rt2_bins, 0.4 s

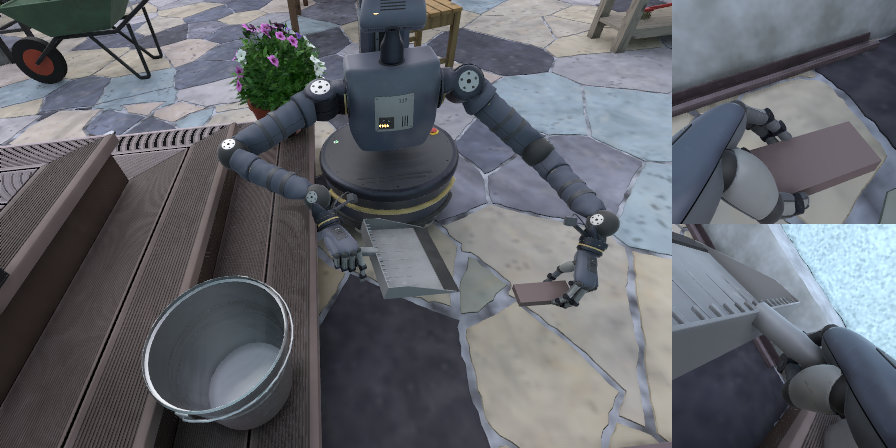R 580 -189 277, 38 1 -92, 78 54 33, 0, tips 30 78 87, 21 88 125, 6 41 65, -9 36 60, -21 35 54. L 625 368 158, -1 -52 -85, -99 10 -6, 54, tips 15 -12 124, 23 -81 125, 6 -80 125, -10 -43 56, -22 -41 51. Camera 1134 -191 1044, -69 -3 -72, 5 99 -9

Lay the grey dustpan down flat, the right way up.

0 137 177 73 138 129 145 255 128 128 128 128 128 128 128 128 128 128 128 128 128 128 128 128 128 128 128 128 128 150 128 128 128 128 128 128 128 128 128 128 128 128 128 128 128
